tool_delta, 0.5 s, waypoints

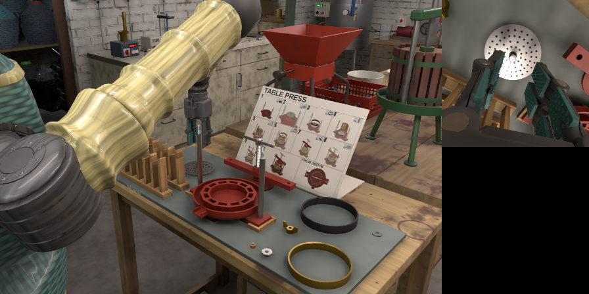R -77 525 1304, 0 100 -1, 87 -1 -50, 40. Base. Camera 652, 0 39 92, 100 0 0

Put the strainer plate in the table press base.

R500494584501501500500 B500500500
